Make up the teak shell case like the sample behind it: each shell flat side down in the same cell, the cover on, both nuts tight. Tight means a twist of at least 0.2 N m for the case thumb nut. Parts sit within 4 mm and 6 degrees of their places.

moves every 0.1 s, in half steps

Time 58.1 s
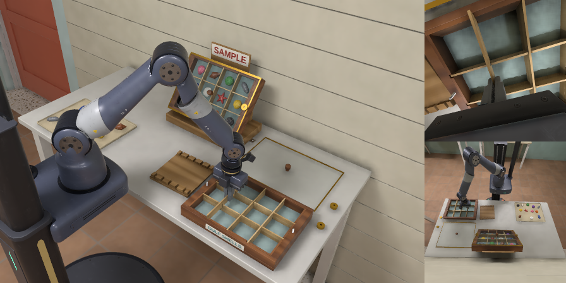C538 R521752494499600500580501440003e475622491

R500524500
R500518500
R498508500
R498502500
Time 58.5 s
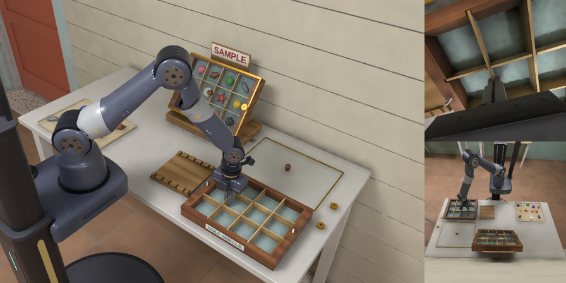C538 R521756495499600500580500440003e477625492

hold
hold
R500500498500500500513
hold
hold
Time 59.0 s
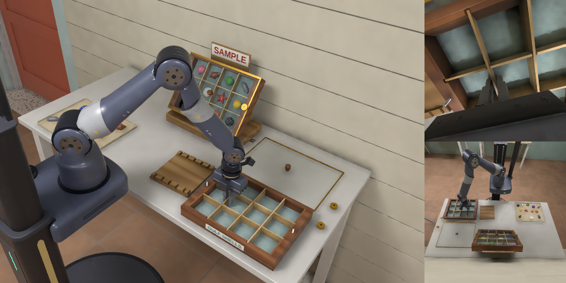C538 R521756494499600500580501440016e477625492

R498498500
R498486500
R498468500
R491450504
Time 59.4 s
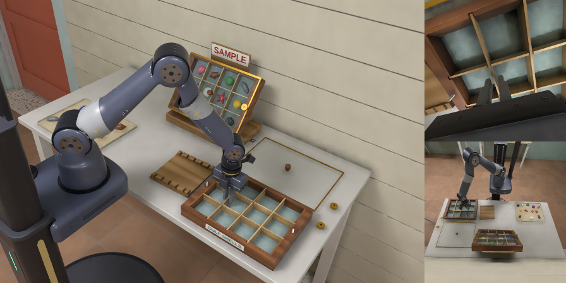C538 R521753494499600500580500440016e475623491

R478436512
R454446524500500500534
R427470539
R410490551
